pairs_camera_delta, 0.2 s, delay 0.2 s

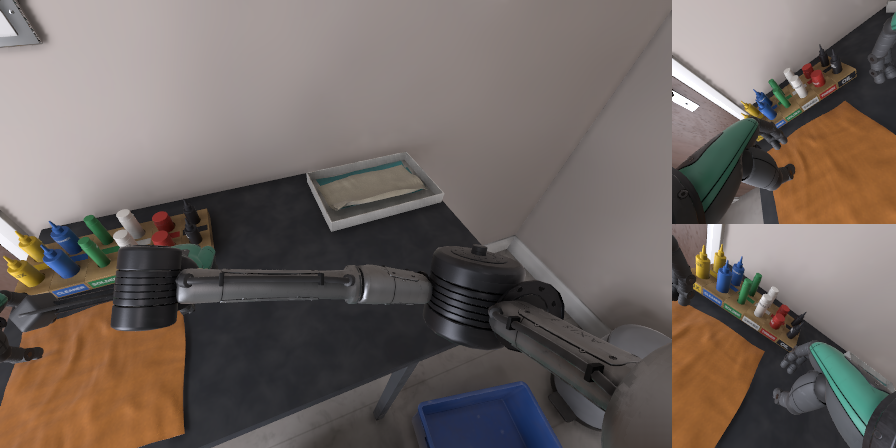R -230 116 472, -8 68 73, -33 -71 62, 34, tips 14 34 124, 21 84 125, 4 82 125, -10 42 60, -22 40 55. L -418 165 421, 5 64 76, 35 71 -62, 34, tips 15 -34 124, 21 -84 126, 4 -82 125, -10 -40 66, -21 -39 60. Base. Head -9 41. Camera 512, 2 -68 -74

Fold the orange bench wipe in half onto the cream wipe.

R: position x=-31 y=+49 z=-18 rotation rx=+0.0 ry=+0.0 rz=+0.0 grip=-1 thumb thumb_x=+0 thumb_y=+0 thumb_z=+0 index index_x=+0 index_y=-1 index_z=+0 middle middle_x=+0 middle_y=+0 middle_z=+0 ring ring_x=+0 ring_y=+0 ring_z=+0 little little_x=+0 little_y=+0 little_z=+0 | L: position x=-32 y=+48 z=-19 rotation rx=+0.0 ry=-0.4 rz=+0.3 grip=-1 thumb thumb_x=+0 thumb_y=+0 thumb_z=+0 index index_x=+0 index_y=+0 index_z=+0 ring ring_x=+0 ring_y=+0 ring_z=+0 little little_x=+0 little_y=+0 little_z=+0 | head pan=-0.2 tilt=+0.0
